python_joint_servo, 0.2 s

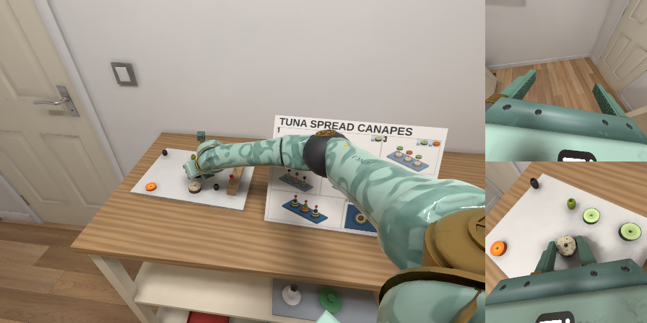R joints 75 38 -91 69 52 -49 -107, 692 -302 32, 70 -7 -71, -8 -100 1, 39. L joints 141 9 91 140 -24 -111 75, 281 573 324, 82 39 -43, 37 -92 -12, 110. Torso joints 367. Base. Head -38 38. Camera 124 -54 537, 62 -49 -61, -62 -78 0
right.servo_j([1.312, 0.668, -1.580, 1.209, 0.902, -0.853, -1.860])
right.gripper.move(0.039)
left.servo_j([2.453, 0.157, 1.596, 2.443, -0.426, -1.944, 1.301])
left.gripper.move(0.110)
torso.move(0.367)
base.move(0.000, 0.000, 0.000)
head.move(-0.671, 0.660)

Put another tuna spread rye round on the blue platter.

right.servo_j([1.346, 0.693, -1.572, 1.258, 0.947, -0.902, -1.867])
right.gripper.move(0.034)
